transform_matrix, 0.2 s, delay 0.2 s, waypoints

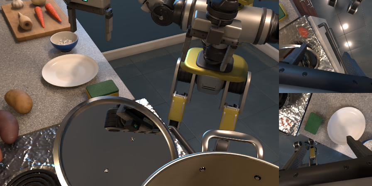R 358 -381 204, 4 -2 -100, -7 -100 2, 107. L 410 -32 216, 2 -12 -99, -10 99 -12, 94. Camera 1063 -9 638, -73 -22 -65, -31 95 3
right matrix: 0.997 -0.066 0.042 0.358 -0.065 -0.998 -0.019 -0.381 0.044 0.016 -0.999 0.204; gripper: 0.107
left matrix: -0.994 -0.104 0.018 0.410 -0.106 0.988 -0.116 -0.032 -0.006 -0.117 -0.993 0.216; gripper: 0.094

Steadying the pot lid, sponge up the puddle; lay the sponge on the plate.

right matrix: 0.966 -0.221 0.134 0.361 -0.212 -0.974 -0.077 -0.363 0.147 0.046 -0.988 0.180; gripper: 0.102
left matrix: -0.954 -0.285 0.092 0.425 -0.299 0.897 -0.326 -0.032 0.011 -0.338 -0.941 0.187; gripper: 0.082
